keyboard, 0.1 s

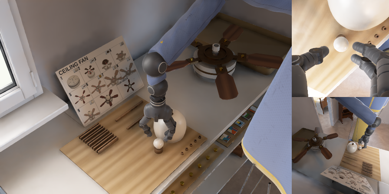R 20 1078 975, 0 100 0, 99 0 -17, 50, tips 0 -37 177, 15 36 178, -15 36 178. Base. Camera 1996, -2 66 75, 100 3 0

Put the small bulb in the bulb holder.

> f11
